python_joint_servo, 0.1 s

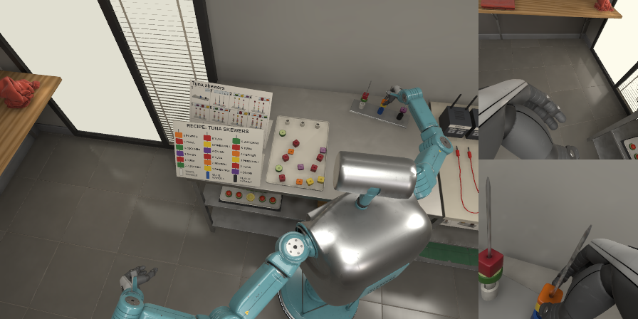R joints 39 62 -20 61 54 -52 45, 548 -643 110, 29 22 -93, 61 -79 0, 15, tips 15 25 124, 15 66 125, 7 44 67. L joints 110 115 -68 70 102 -96 36, 218 684 340, 37 -64 -67, -52 -74 42, 36, tips 15 -21 125, 21 -72 126, 4 -72 125. Torso joints 353. Base. Camera -176 470 1433, 49 -19 -85, -45 -89 -6
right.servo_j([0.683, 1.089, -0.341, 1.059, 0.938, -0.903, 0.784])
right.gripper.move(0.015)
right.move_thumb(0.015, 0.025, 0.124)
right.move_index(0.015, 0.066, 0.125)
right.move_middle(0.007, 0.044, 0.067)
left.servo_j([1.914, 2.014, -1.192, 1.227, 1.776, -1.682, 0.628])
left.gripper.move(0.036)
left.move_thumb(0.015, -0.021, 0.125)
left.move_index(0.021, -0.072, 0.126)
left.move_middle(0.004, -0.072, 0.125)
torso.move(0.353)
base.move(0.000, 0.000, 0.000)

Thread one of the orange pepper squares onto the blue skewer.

right.servo_j([0.685, 1.091, -0.341, 1.062, 0.938, -0.906, 0.785])
right.move_middle(0.007, 0.045, 0.067)
left.move_thumb(0.015, -0.022, 0.125)
left.move_index(0.021, -0.073, 0.126)
left.move_middle(0.005, -0.073, 0.125)
